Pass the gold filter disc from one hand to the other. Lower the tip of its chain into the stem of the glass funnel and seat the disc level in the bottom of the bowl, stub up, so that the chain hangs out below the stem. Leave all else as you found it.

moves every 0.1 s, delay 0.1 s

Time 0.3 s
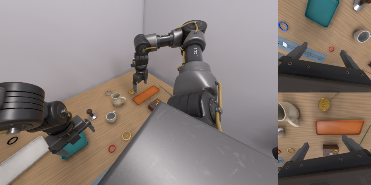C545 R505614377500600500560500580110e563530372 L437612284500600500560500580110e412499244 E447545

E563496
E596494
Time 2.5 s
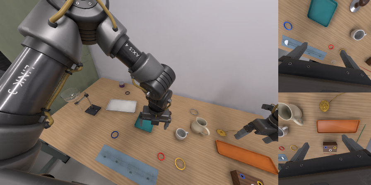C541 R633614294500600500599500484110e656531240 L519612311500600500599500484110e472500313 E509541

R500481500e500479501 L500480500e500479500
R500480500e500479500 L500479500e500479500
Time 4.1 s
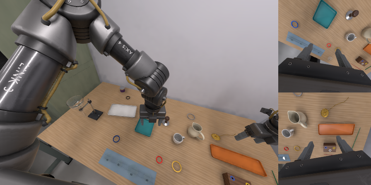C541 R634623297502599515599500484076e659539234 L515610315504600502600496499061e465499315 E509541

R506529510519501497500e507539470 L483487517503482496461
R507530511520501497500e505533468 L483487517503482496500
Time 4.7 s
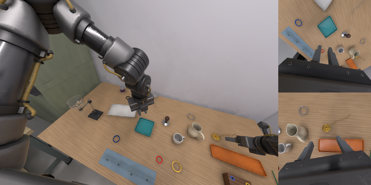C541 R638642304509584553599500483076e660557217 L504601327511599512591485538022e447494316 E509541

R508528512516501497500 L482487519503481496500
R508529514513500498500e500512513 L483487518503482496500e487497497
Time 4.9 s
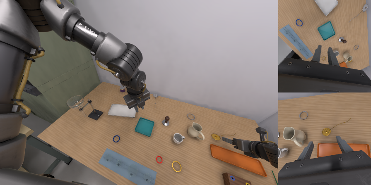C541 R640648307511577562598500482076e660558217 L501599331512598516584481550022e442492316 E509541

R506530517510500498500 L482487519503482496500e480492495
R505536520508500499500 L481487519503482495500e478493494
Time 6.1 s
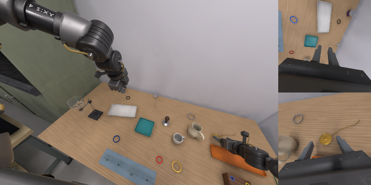C541 R643666317513571569598500482076e659569233 L480584351511593535527463589022e420490312 E509541

L497498503501498500500
hold
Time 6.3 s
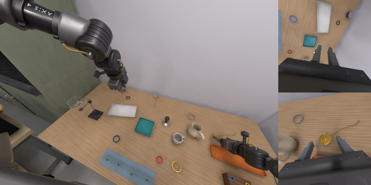C541 R643666317513571569598500482076e659569233 L479584352511593536524463589022e420490311 E509541

L500500500
hold
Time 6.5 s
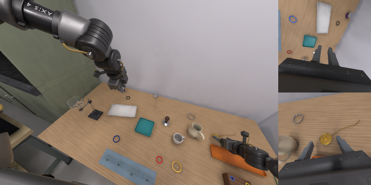C541 R643666317513571569598500482076e659569233 L479584352510593536524462589022e420490311 E509541

R500500500500500500494
R500502502
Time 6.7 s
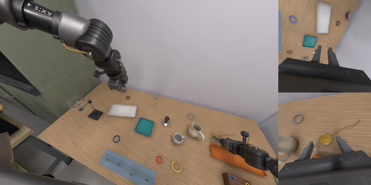C541 R643666317513571569598500482076e659569233 L479584352510593536524462589022e420490311 E509541

R501505504
R502510507
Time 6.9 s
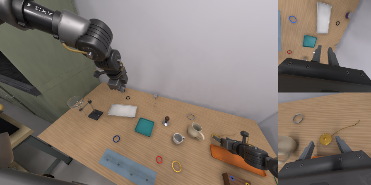C541 R643667318513571569598500482070e659569234 L479584352510593536524462589022e420490311 E509541

R502514511
R502516512
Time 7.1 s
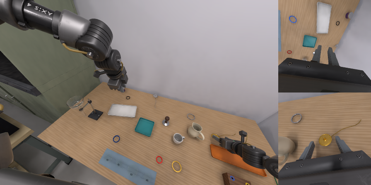C541 R644669320513571569598500482070e658570235 L479584352510593536524462589022e420490311 E509541

R502515512
R502511509
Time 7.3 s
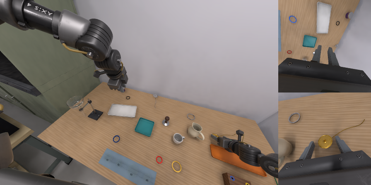C541 R644673323512571569598500482070e657574240 L479584352510593536524462589022e420490311 E509541

R500508506
R500505503
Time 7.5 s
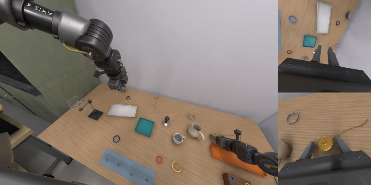C541 R644675324513571569598500482070e656575242 L479584352510593536524462589022e420490311 E509541

R500503502
hold
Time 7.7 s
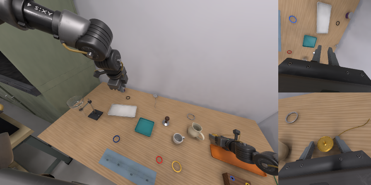C541 R644676325512571569598500482070e656575243 L479584352510593536524462589022e420490311 E509541

hold
R500500500501500500480
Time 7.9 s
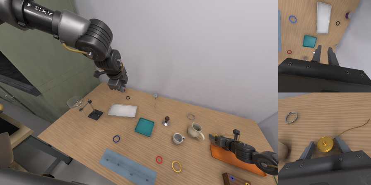C541 R645676325512571569598500482070e656576243 L479584352510593536524462589022e420490311 E509541

hold
hold
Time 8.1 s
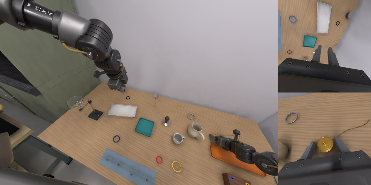C541 R645676325513570570598500482054e656576243 L479584352510593536524462589022e420490311 E509541

hold
hold
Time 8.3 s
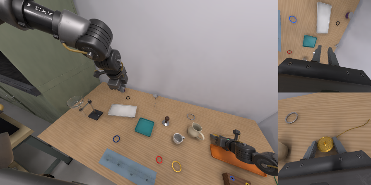C541 R645676325513570570598500482054e656576243 L479584352510593536524462589022e420490311 E509541

hold
R500498500
R500495500
R499488501500499499500
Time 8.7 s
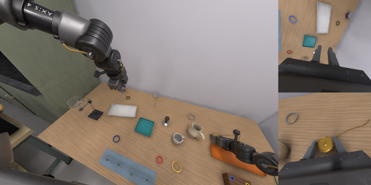C541 R644676325512570570598500482054e656575242 L479584352510593536524462589022e420490311 E509541

R498482501500498499500
R496476501501496500500
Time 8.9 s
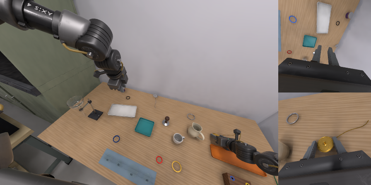C541 R644674325513570570599500483054e656574242 L479584352510593536524462589022e420490311 E509541

R496470501501495500500
R494462503502494499500
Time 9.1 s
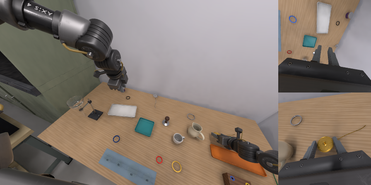C541 R644669325511570571599499485054e658572239 L479584352510593536524462589022e420490311 E509541

R493457503502493499500
R492453504502492499500
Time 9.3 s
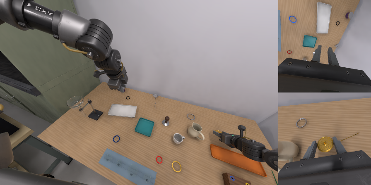C541 R642659326508569572600499491054e659566233 L479584352510593536524462589022e420490311 E509541

R491451504503491499500
R490450504503491499500
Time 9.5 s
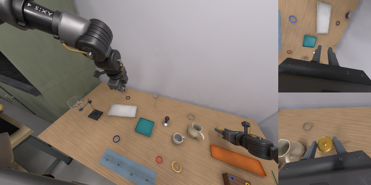C541 R640648327504567574600498497054e660562227 L479584352510593536524462589022e420490311 E509541

R490449504503491499500
R491449505503491499500
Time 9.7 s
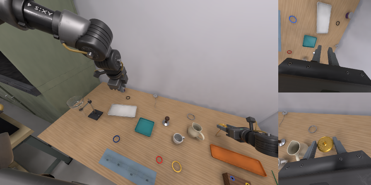C541 R639640327500566575600497502054e660561225 L479584352510593536524462589022e420490311 E509541

R491451505502490499500
R489452505502490499500
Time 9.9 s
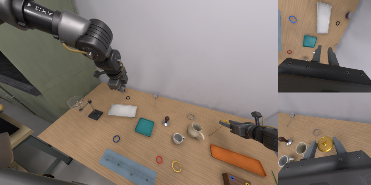C541 R636627328495564577599496510054e660557219 L479584352510593536524462589022e420490311 E509541

R487454505503491499500
R482460505503491499500
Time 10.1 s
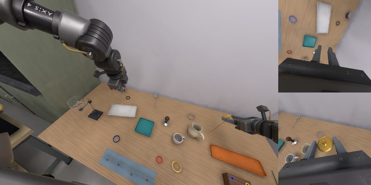C541 R634616329490563577598495517054e660556218 L479584352510593536524462589022e420490311 E509541

R476466506503491499500
R470474507502491499500
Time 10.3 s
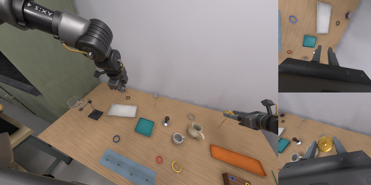C541 R630608330485561578597494524054e660555218 L479584352510593536524462589022e420490311 E509541

R464480508502491499500
R457487509503492499500e500494522 Le499500500
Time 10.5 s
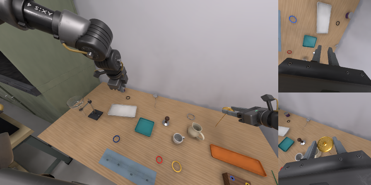C541 R623603332480560577595492530054e661555222 L479584352510593536524462589022e420490311 E509541

R452492509503492499500
R449495509503491499500
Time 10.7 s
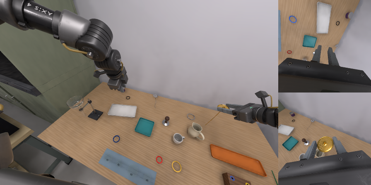C541 R613600334476558578593491535054e660553227 L479584352510593536524462589022e420490311 E509541

R448499509502491499500
R447500509502492499500
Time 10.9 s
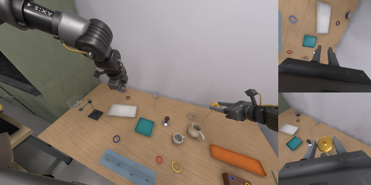C541 R605600336473558577591489540054e660553231 L479584352510593536524462589022e420490311 E509541

R447500509503492499500e492496542
R447499509503491499500e489494542
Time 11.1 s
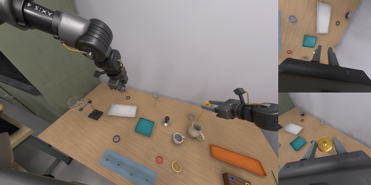C541 R594600338469557576588488545054e659552240 L479584352510593536524462589022e420490311 E509541

R446499509503491499500
R447500509502491499500
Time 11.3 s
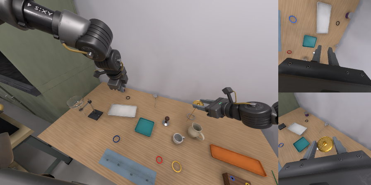C541 R583600340464555575585486551054e657551249 L479584352510593536524462589022e420490311 E509541

R447500509502492499500
R447499509503492499500
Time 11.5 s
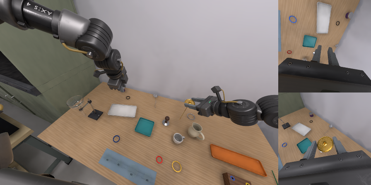C541 R571600342460554574582485556054e653550259 L479583352510593536524462589022e420490311 E509541

R446499508503491499500e474499545
R447499509502491499500e471498543
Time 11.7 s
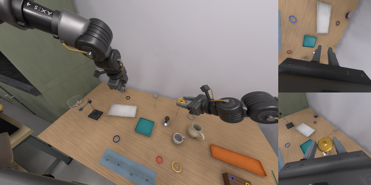C541 R560600344456553572578483560054e648551269 L479583352510593536524462589022e420490311 E509541

R448499509502492499500e468497542
R447499508503492499500e466499540
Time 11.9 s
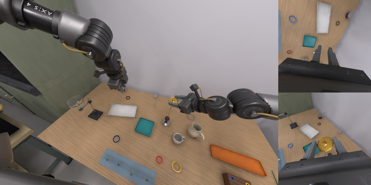C541 R548600346452553570574481565054e642550279 L479584352510593536524462589022e420490311 E509541

R448499508503492499500
R448499509503491499500
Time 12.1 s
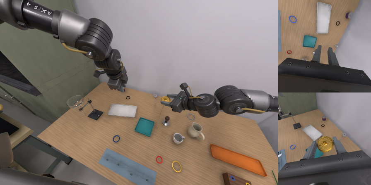C541 R534599348447551567568479570054e631550292 L479583352510593536524462589022e420490311 E509541

R448500509503491499500
R448500508502492499500e460501530
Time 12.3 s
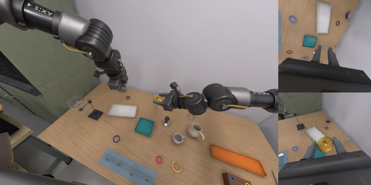C541 R526600350444551566565477573054e627551295 L479584352510593536524462589022e420490311 E509541

R447499508502492499500e458499528
R447499508503492499500e458501525
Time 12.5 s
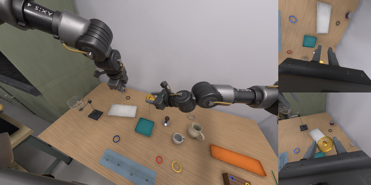C541 R511600353440550562559475577054e614551305 L479584352510593536524462589022e420490311 E509541

R449499508503492499500e460504519
R454499508502492499500e463504517
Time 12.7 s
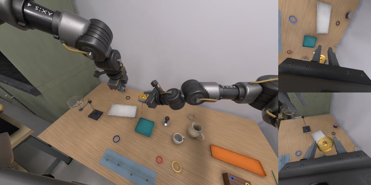C541 R500600355437550559554473580054e605552309 L479584352510593536524462589022e420490311 E509541

R461499507502494500500e468503513
R468500505502495500500e473501510
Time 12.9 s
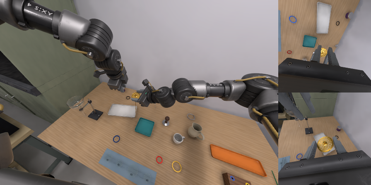C541 R491599357434549556549472582054e598553312 L479584352510593536524462589022e420490311 E509541

R475500503501496500500
R482500502501497500500
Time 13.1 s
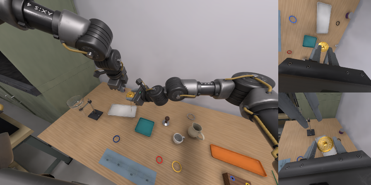C541 R485599357432549555547471583054e595552313 L479584352510593536524462589022e420490311 E509541

R488500502501498500500
R495499502
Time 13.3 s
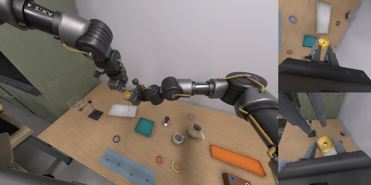C541 R480600358431548554544470584054e591553315 L479584352510593536524462589022e420490311 E509541

hold
R500499499
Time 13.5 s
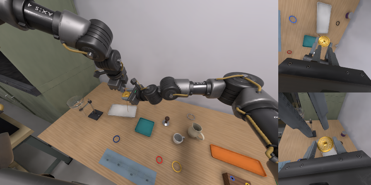C541 R479600359431548553544470585054e590553315 L479584352510593536524462589022e420490311 E509541

hold
hold
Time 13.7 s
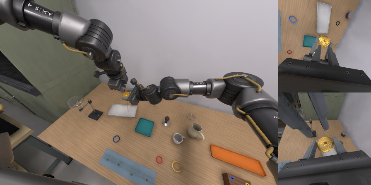C541 R479599358431548554544470584054e590553315 L479584352510593536524462589022e420490311 E509541

R500500500
hold
